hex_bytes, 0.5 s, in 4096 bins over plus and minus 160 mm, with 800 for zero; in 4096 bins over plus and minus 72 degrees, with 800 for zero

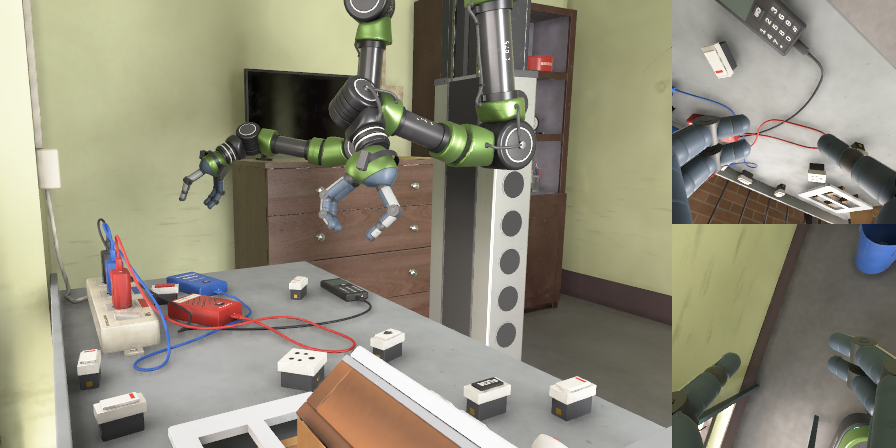R -404 167 1526, -51 86 6, 56 27 78, 78, tips 0 -48 145, 12 47 147, -12 47 147. L 26 152 871, -30 93 -23, 84 15 -53, 54, tips 0 36 134, 12 -36 135, -12 -35 135. Base. Camera 1003, 0 16 99, 100 0 0

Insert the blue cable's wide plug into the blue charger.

8008008008008008006288008008008008008008008008008048018057FA8017FC908800800800800800800800800800800800800
